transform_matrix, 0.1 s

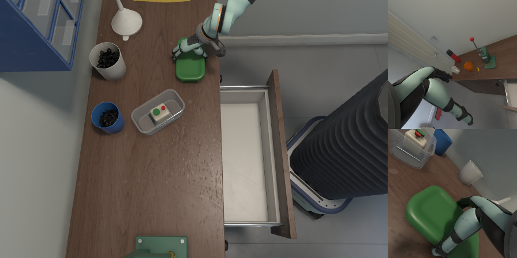R 305 -658 815, 0 0 -100, 71 -71 0, 81, tips 13 -14 101, 17 91 101, 3 90 104. L 467 -26 1311, 0 0 -100, -100 0 0, 81, tips 13 10 103, 18 -89 104, 3 -90 105. Camera 637 -266 1590, -20 -25 -95, -71 70 -4
right matrix: 0.706 0.708 0.003 0.305 0.708 -0.706 0.002 -0.658 0.004 0.001 -1.000 0.815; gripper: 0.081; thumb: 0.013 -0.014 0.101; index: 0.017 0.091 0.101; middle: 0.003 0.090 0.104
left matrix: -0.001 -1.000 -0.004 0.467 -1.000 0.001 0.003 -0.026 -0.003 0.004 -1.000 1.311; gripper: 0.081; thumb: 0.013 0.010 0.103; index: 0.018 -0.089 0.104; middle: 0.003 -0.090 0.105

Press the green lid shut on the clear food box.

right matrix: 0.713 0.702 0.002 0.305 0.702 -0.713 0.003 -0.658 0.004 -0.001 -1.000 0.820; gripper: 0.077; thumb: 0.014 0.027 0.103; index: 0.017 0.065 0.105; middle: 0.003 0.069 0.105
left matrix: 0.000 -1.000 -0.004 0.467 -1.000 0.000 0.004 -0.026 -0.004 0.004 -1.000 1.311
